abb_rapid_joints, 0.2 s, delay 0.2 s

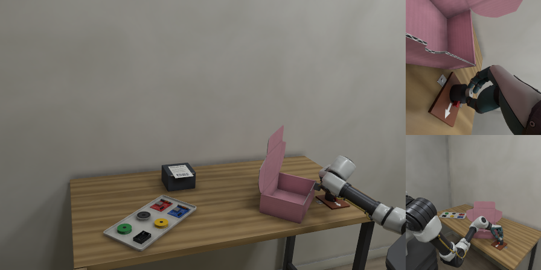R joints 23 7 82 -38 -69 14, 540 -417 860, -10 -58 -81, 92 -36 14, 16, tips 15 32 124, 24 64 125, 6 60 125, -11 43 56, -22 42 51. Torso joints 342. Base. Camera -51 903 1510, 68 -66 -32, -69 -72 4
MoveAbsJ [22.8,7.4,81.5,-38.5,-68.6,14.3], vmax, fine, tool0;
g_MoveTo 15.6;
Set_thumb [15.1,31.5,124.1];
Set_index [23.8,63.8,125.1];
Set_middle [5.9,60.4,124.8];
Set_ring [-10.5,43.4,55.7];
Set_little [-22.0,41.6,50.8];
Set_torso [342.3];
Set_base [0.0,0.0,0.0];

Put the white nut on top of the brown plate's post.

MoveAbsJ [31.6,4.8,67.0,-49.0,-78.2,30.7], vmax, fine, tool0;
g_MoveTo 0.5;
Set_thumb [18.1,46.5,120.1];
Set_index [21.8,53.8,122.1];
Set_middle [5.9,54.4,122.8];
Set_ring [-10.8,43.7,55.4];
Set_little [-21.6,41.6,50.8];
Set_base [0.0,-0.1,0.0];
